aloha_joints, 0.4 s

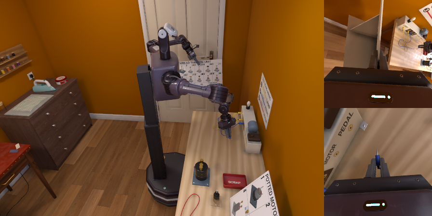R joints 97 43 -129 108 -68 -19 41, 432 -278 73, 12 -28 -95, -91 -41 1, 10. L joints 81 117 -79 107 -63 38 -87, 366 479 301, 46 -49 -74, -12 -86 50, 3. Torso joints 828. Base. Camera 29 -1349 1095, -3 83 -56, 99 -4 -11
[1.415, 2.043, -1.374, 1.872, -1.101, 0.669, -1.523, 0.03, 1.702, 0.743, -2.254, 1.893, -1.181, -0.327, 0.715, 0.09, 0.828, 0.000, 0.000, 0.000]

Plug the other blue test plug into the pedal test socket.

[1.415, 2.043, -1.355, 1.867, -1.118, 0.680, -1.521, 0.00, 1.663, 1.038, -2.183, 2.029, -1.052, -0.503, -0.037, 0.00, 0.823, 0.000, 0.000, 0.000]
